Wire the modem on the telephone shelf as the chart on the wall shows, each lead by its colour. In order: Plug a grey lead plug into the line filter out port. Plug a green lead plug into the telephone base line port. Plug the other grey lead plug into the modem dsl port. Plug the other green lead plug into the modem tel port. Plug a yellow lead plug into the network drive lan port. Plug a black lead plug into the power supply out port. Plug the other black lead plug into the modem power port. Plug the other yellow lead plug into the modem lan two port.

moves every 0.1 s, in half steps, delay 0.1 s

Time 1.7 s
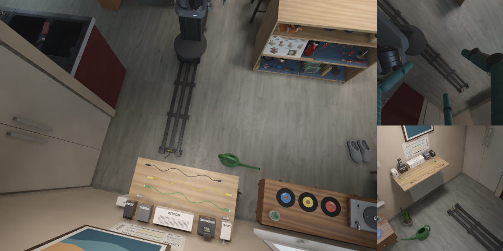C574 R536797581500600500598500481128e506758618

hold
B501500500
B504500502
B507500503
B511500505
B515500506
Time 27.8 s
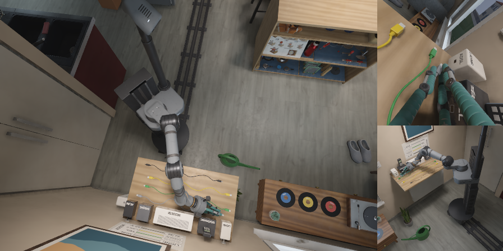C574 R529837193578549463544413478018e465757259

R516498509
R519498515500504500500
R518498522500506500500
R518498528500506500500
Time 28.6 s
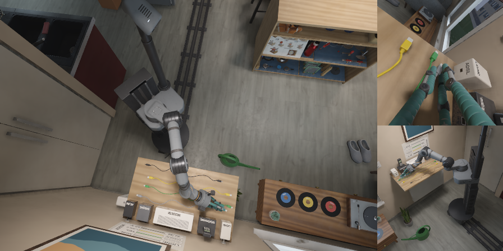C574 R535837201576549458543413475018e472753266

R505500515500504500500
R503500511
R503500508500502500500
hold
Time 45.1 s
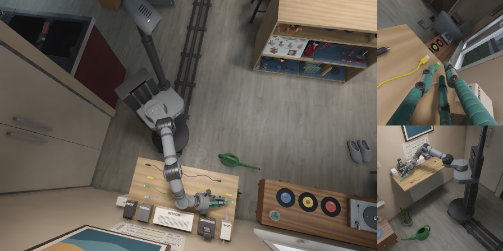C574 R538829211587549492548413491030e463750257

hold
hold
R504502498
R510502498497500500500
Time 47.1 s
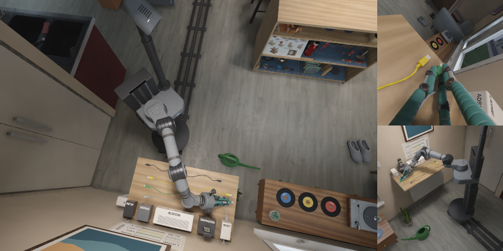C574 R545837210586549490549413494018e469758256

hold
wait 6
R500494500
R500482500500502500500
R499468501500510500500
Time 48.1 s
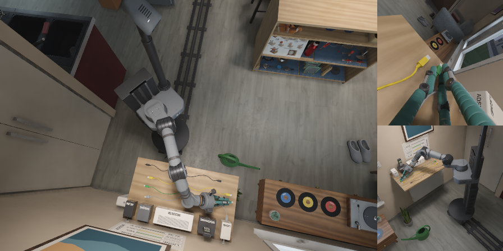C574 R545836210586550490549413494018e469757256

R497460503500518500500
R497460503500526500500
R497468503500530500500
R494476503500534500500
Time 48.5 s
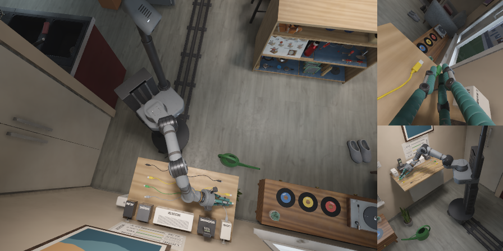C574 R544828210584549476547413487018e471747261

R493480502500538500500e533462556
R493482502500538500500e534466557
R494484503501538501500e537472560
R490488502501540501500
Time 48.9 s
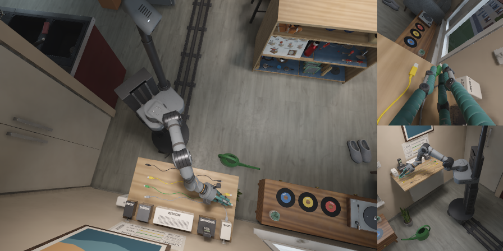C574 R543824211575549455542413474018e477738272

R490490502500540500500
R489490500500540500500
R489490500500540500500
R486488500500540500500
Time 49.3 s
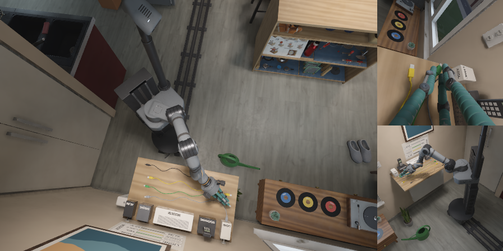C574 R540822211559550436533413463018e484734284

R483488500499540501500
R482490499499540501500
R482490499500542500500
R480492498500542500500
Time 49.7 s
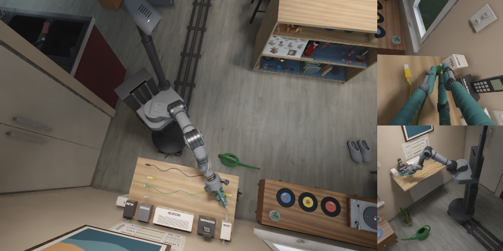C574 R536820211538550422521413455018e492733295

R476492496499540501500
R472494495499540501500
R467498494500540500500
R463506490500540500500
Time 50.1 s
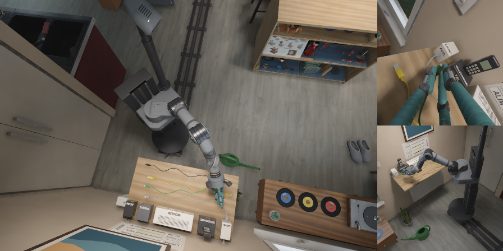C574 R530818211514550415508414450018e499733303

R457514484499538501500
R450526480499532501500
R447538475499526499500
R452542472499522499500
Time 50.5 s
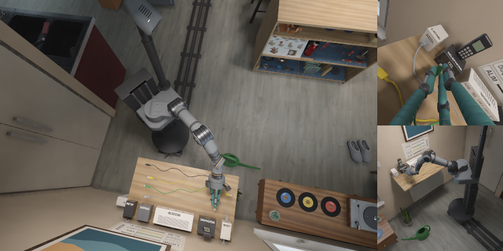C574 R521822208492550414495414450018e504738302

R464538471500516500500
R477528472500510500500
R482518472
R491508478500502500500
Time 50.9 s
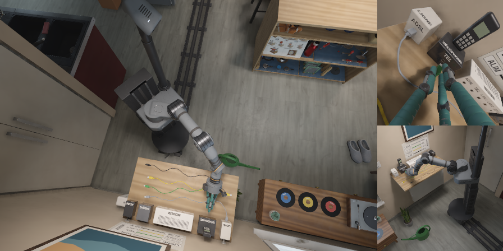C574 R513830202483550415490414451018e504746295

R494502483
R500502492
hold
hold
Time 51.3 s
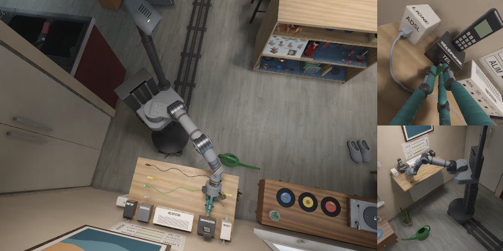C574 R512831199482550415489414451018e503748292

hold
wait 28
R500498494499502501500
R500498492
R500500492
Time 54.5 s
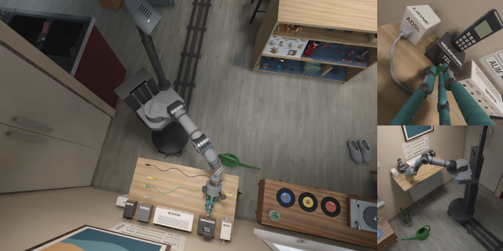C574 R512830198482550415490413451018e504749292

R498500493
R498500493
R498500493
R498500490
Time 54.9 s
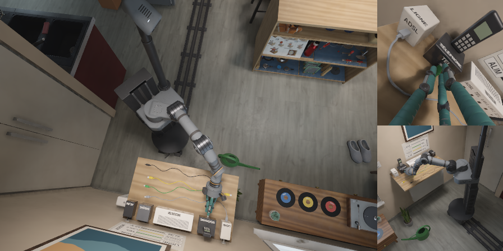C574 R512830197481550415490413451018e504749291

R498500490
R498498487
R497498486497500500500
R498498484
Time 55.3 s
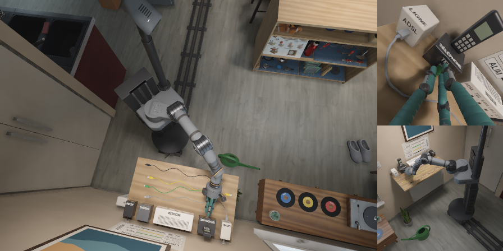C574 R512830196481550416489414451018e503750290

R497498483
R497496480
R495496479
R494496478494500500500
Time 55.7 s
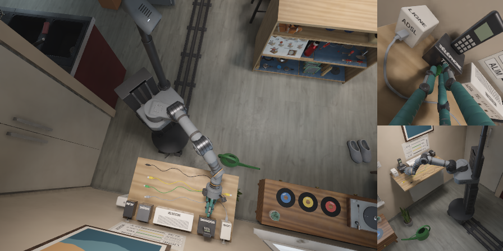C574 R512830195481550416489414451018e503750290

R494496475
R492496473
R492496473496500502500
R498500496497500500500
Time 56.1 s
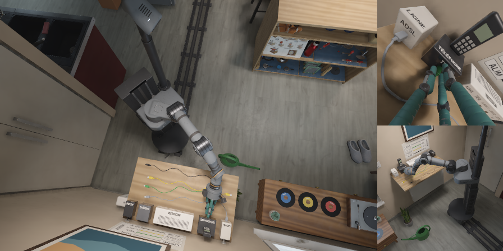C574 R512830194481550415489413451018e503750289

hold
hold
hold
R497500494
